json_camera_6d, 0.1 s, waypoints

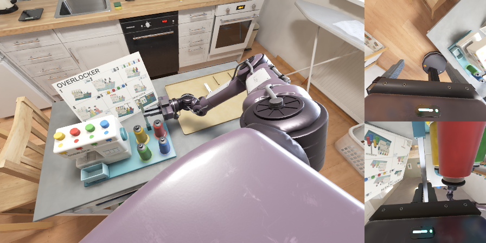R -170 -40 680, -95 27 -18, 32 80 -51, 11. L -562 207 246, 3 56 83, 48 -73 48, 110. Base. Head -44 57. Camera 717, 0 -54 -84
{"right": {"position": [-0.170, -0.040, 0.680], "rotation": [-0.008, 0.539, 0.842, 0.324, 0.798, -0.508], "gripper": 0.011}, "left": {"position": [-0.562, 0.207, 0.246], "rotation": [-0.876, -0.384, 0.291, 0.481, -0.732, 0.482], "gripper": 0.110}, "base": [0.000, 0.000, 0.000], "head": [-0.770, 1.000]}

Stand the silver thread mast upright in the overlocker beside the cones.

{"right": {"position": [-0.170, -0.040, 0.681], "rotation": [-0.004, 0.540, 0.842, 0.330, 0.795, -0.508], "gripper": 0.021}, "left": {"position": [-0.562, 0.207, 0.247], "rotation": [-0.876, -0.384, 0.292, 0.481, -0.733, 0.481], "gripper": 0.110}, "base": [0.000, 0.000, 0.000], "head": [-0.769, 1.000]}
